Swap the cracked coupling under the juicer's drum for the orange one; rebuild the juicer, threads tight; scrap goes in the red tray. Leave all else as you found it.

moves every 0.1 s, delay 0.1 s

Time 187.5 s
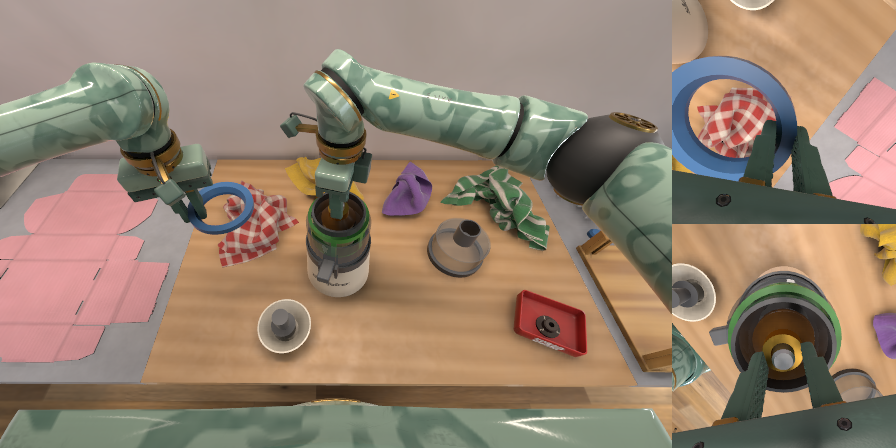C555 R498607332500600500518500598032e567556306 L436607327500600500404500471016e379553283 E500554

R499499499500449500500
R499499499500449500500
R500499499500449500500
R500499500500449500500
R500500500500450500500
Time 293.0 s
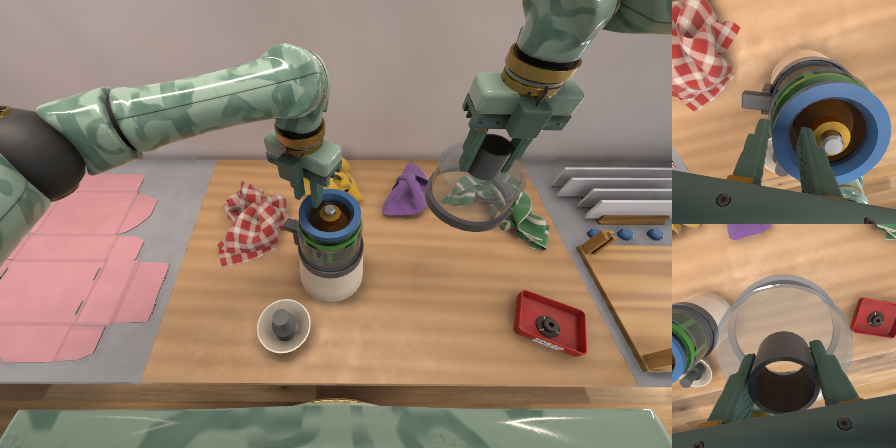C555 R550581329500600500600500496047e607517285 L485605335501600500586500448026e417553306 E500554

R442500501500494500500 L473497466494490488500
R442500500501495501500 L471518462493490486500e447528470
R443500500501495501500 L474532465493490485500
R444500501500495501500 L478542469494490485500
R446499501500495500500 L481545473495490485500
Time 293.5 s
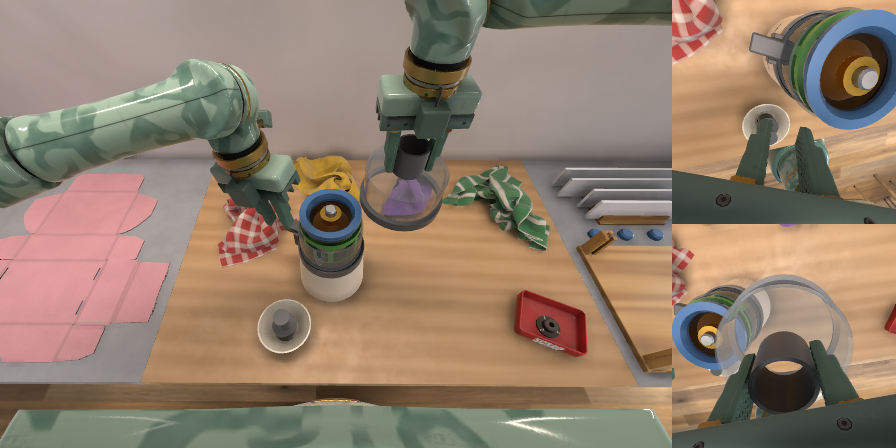C555 R521581329501600501600499505047e586517299 L473606319522597493591477466023e395559295 E500554

R453499501500495500500 L481547474496490485497
R464499500 L481547475496490485500
R478499500501498501500 L482547475497490485500
R491499500 L483545476498491485500
L483545476499491485500
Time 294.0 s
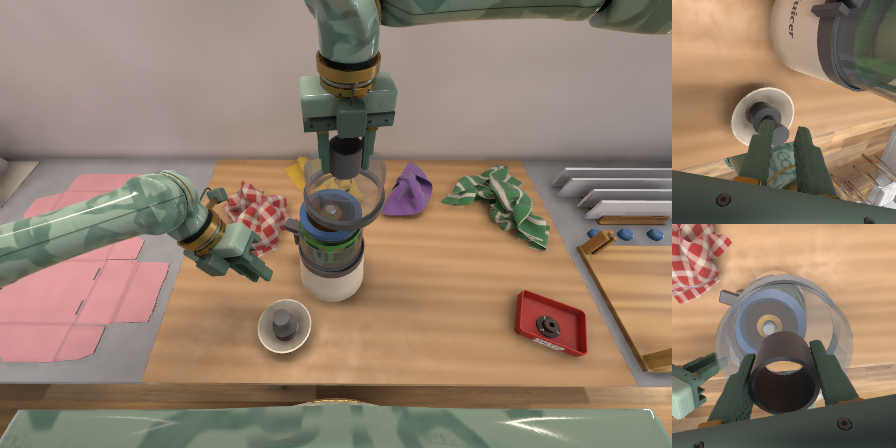C555 R500582330501600500599499512047e568517304 L463630306548587491586451485020e378574270 E500554

L482544477499490485500
L484539480499491487500
L488529485500493490500
L493517491501496494500
L497508495
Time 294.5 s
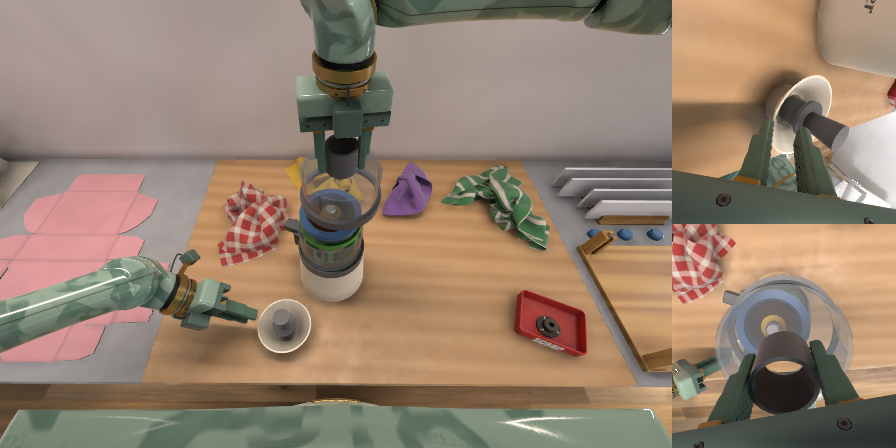C555 R499582330500600501599500512047e567517305 L455651296568573498573431499020e371578252 E500554

hold
hold
hold
R492502497500497500500
R485507495500494500500
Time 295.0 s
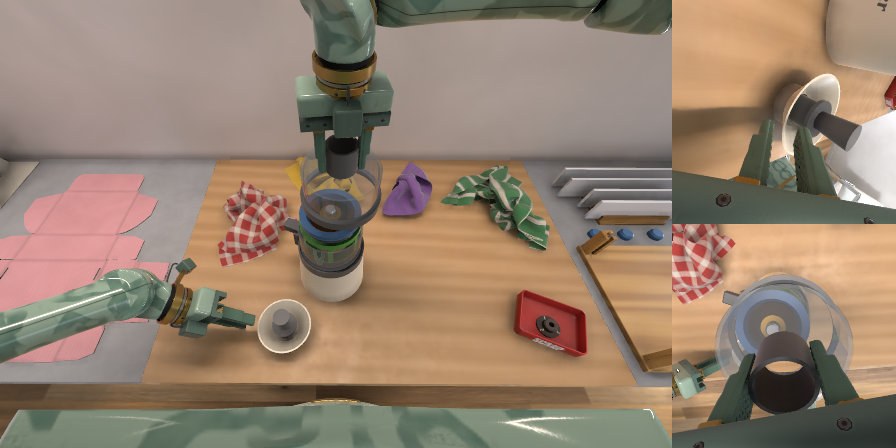C555 R499582330500600501599500512047e567517305 L454653294570571500571430499020e371579250 E500554

R487519495500492500500
R494530498500491500500
R499534499500491500500
R500530500500492500500
R500523499500495500500
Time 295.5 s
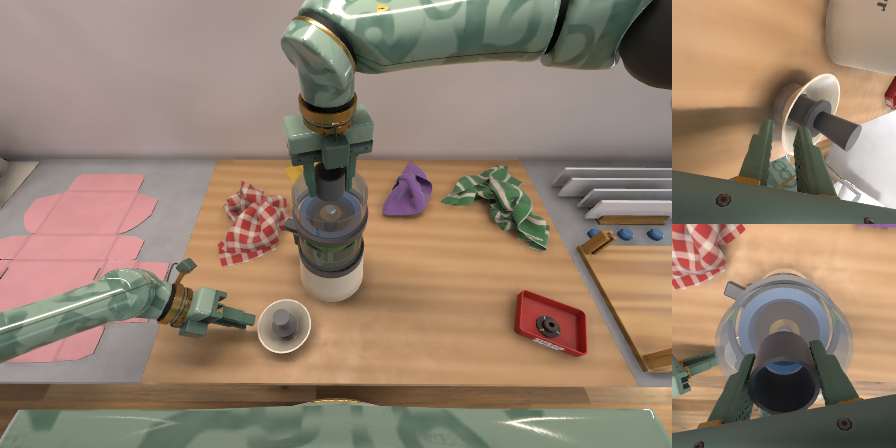C555 R494594329500600500596500527047e562523306 L454653294570572500572430499020e370579250 E500554

R500516499
R501510500
R501506500
hold
hold
